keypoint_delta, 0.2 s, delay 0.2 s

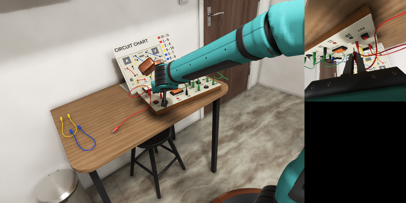R -9 430 789, -8 64 77, -99 0 -11, 10. Base. Camera 1298, -8 52 85, 99 15 0

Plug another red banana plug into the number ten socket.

R502526501490501499510501501 B500500500
